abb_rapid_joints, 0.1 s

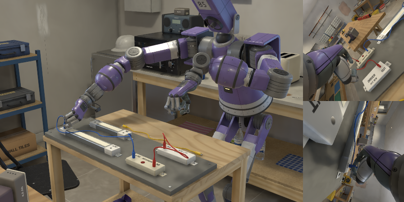R joints 109 42 -114 51 50 5 -18, 768 -364 58, 75 -42 -50, 49 87 1, 0, tips 17 38 106, 18 58 109, 7 45 63, -10 43 56. L joints 106 47 -71 112 45 -83 47, 582 166 187, 16 18 -97, -98 18 -13, 12, tips 18 -28 107, 17 -66 108, 6 -43 74, -10 -40 66. Torso joints 418. Base. Camera 1595 1093 689, -65 -69 -31, -72 69 -1
T_ROB_R: MoveAbsJ [108.6,41.8,-113.5,50.9,49.6,5.4,-17.5], vmax, fine, tool0;
T_ROB_R: g_MoveTo 0.0;
T_ROB_R: Set_thumb [17.3,38.2,106.2];
T_ROB_R: Set_index [18.1,58.3,109.4];
T_ROB_R: Set_middle [6.7,44.7,63.0];
T_ROB_R: Set_ring [-9.8,42.6,55.8];
T_ROB_L: MoveAbsJ [105.7,47.0,-70.6,111.9,45.4,-82.8,47.3], vmax, fine, tool0;
T_ROB_L: g_MoveTo 12.0;
T_ROB_L: Set_thumb [17.6,-27.9,106.5];
T_ROB_L: Set_index [17.3,-66.4,107.9];
T_ROB_L: Set_middle [6.0,-43.4,73.6];
T_ROB_L: Set_ring [-10.3,-39.9,65.5];
Set_torso [417.7];
Set_base [0.0,0.0,0.0];

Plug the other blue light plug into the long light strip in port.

T_ROB_R: MoveAbsJ [108.5,42.5,-112.9,51.8,49.4,4.8,-18.1], vmax, fine, tool0;
T_ROB_R: g_MoveTo 0.5;
T_ROB_R: Set_thumb [17.7,41.2,104.2];
T_ROB_R: Set_index [19.1,54.3,107.4];
T_ROB_R: Set_middle [6.7,44.0,63.6];
T_ROB_R: Set_ring [-9.8,41.9,56.3];
T_ROB_L: MoveAbsJ [104.1,50.7,-68.4,111.9,48.2,-79.5,47.0], vmax, fine, tool0;
T_ROB_L: g_MoveTo 12.5;
T_ROB_L: Set_thumb [16.9,-27.9,106.7];
T_ROB_L: Set_index [17.3,-66.2,107.8];
T_ROB_L: Set_middle [5.7,-43.7,73.7];
T_ROB_L: Set_ring [-10.3,-39.9,65.6];
